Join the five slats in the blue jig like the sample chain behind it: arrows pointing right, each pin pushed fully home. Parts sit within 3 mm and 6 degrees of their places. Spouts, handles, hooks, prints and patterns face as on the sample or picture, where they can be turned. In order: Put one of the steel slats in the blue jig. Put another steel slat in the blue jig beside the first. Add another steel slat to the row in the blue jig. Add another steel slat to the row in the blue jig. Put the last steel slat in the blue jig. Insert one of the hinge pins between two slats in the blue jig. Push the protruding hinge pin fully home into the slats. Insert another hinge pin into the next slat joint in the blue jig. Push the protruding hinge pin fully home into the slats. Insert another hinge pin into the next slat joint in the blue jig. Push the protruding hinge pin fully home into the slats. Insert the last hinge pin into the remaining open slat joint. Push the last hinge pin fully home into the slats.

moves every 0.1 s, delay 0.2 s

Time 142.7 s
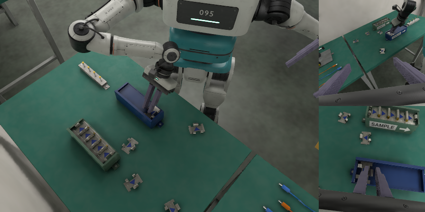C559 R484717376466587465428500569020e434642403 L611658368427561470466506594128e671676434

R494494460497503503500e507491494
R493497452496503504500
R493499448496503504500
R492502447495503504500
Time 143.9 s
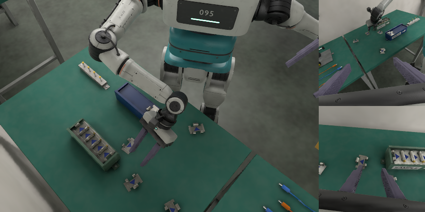C559 R476714320448575460438499578056e454641391 L611658368427561470466506594128e671676434

R496513469496502504500
R497511480497501503500
R499507490
hold
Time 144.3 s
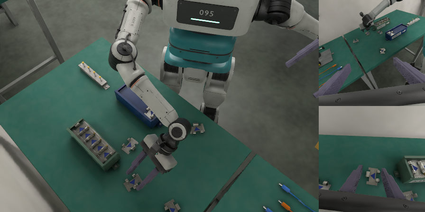C559 R473719303441570459442499582056e468649386 L611658368427561470466506594128e671676434

hold
R500500500
R500501500499500500466
R500507500
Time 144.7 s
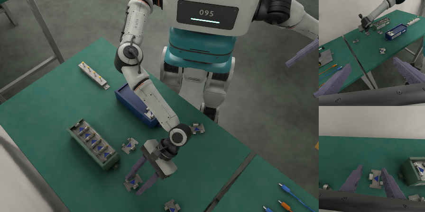C559 R473721300440568458442499582056e472651386 L611658368427561470467506594128e671676434

R500514501
R500516501
R501514500
R500510500
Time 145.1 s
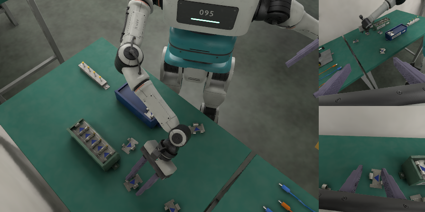C559 R473724300440568458442500582056e472652386 L611658368427561470466506594128e671676434

R500508500
hold
hold
hold
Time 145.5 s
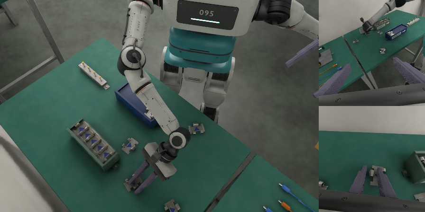C559 R473729300440568458442500582021e474655387 L611658368427561470466506594128e671676434

R500500500500500500478
hold
hold
hold
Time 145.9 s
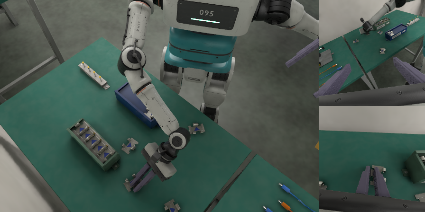C559 R473729300440568457442500582013e474656387 L611658368427561470466506594128e671676434

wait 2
R500492500
R500485499500498500500
R499484492500492500500
R499486486500484500500
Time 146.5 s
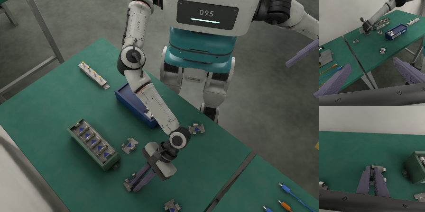C559 R473727300440568457442500581012e473655386 L611658368427561470466506594128e671676434

R498481487500476500500
R499476496500471500500
R500477511500469500500e440471523
R502482525500469500500
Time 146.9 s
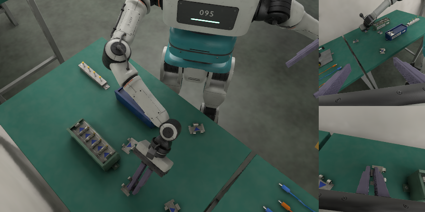C559 R473720296451568445425500567012e462648388 L611658368427561470467506594128e671676434

R503488532501469500500
R503491534501469500500
R502493534501469500500e456487543
R503494534500469500500e464485543
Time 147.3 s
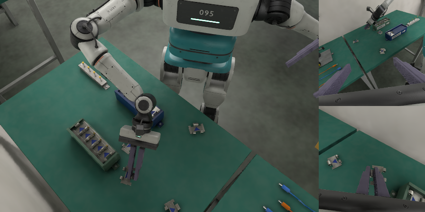C559 R473712306485568428402500520012e436638401 L611658368427561470467506594128e671676434

R503496535501469500500e470488542
R503497533501471500500e478488536
R502496523500479500500e489486522
R501499512500488500500
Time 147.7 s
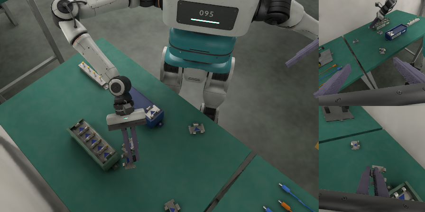C559 R475709321519568429403500474012e420633420 L611658368427561470467506594128e671677434

R501500507501493500500
R500500507501494500500
R501500508500493500500
R503500508500493500500
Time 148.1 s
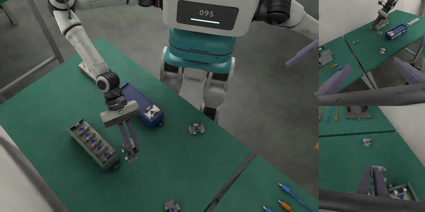C559 R475708327532568434410500456012e417627426 L611658368427561470466506594128e671676434

R500499507500494500500
R497499506500494501500e505485499
R498499506500494501500e496502506
R502500511500490500500e483527518
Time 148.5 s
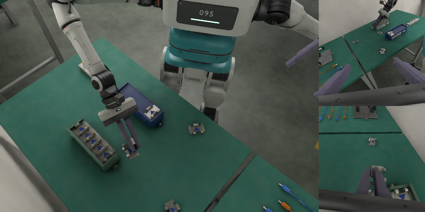C559 R475708330538568437415500448012e419619426 L611658368427561470466506594128e671676434

R503499517500485500500e478542526
R501499520500483500500
R501499522500481500500
R502499527500476500500
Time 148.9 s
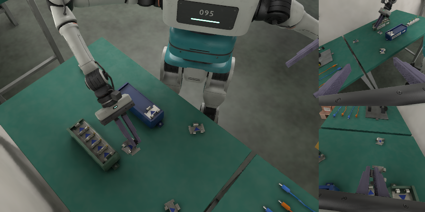C559 R476708336548568445425500434012e414628432 L611658368427561470467506594128e671676434

R502499533499471500500
R503498535499469499500
R503499535500468500500
R503501535500468500500
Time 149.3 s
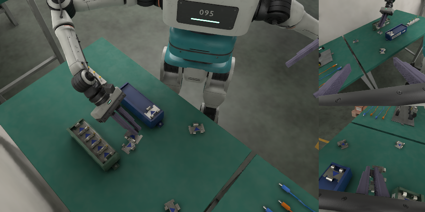C559 R476708349565568466454500411012e410639439 L611658368427561470467506594128e671676434

R503502536500468500500
R503502536500469500500
R503502536500469501500
R502503536500468501500e508498481
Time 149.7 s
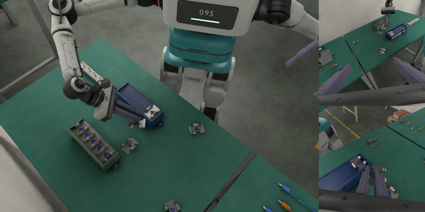C559 R477708362574567495494500400012e411642436 L611658368427561470466506594128e671676434

R502504535500468501500e510499479
R502503531500469500500e511499478
R501503528500471500500
R500503521500476500500
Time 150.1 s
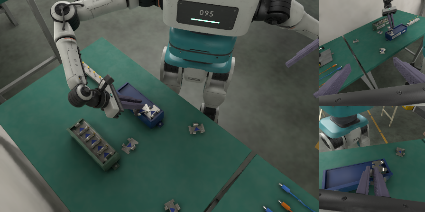C559 R479709379565568533545499411012e415642428 L611658368427561470466506594128e671676434

R501502515501482500500
R500501508500490500500
hold
R500500500
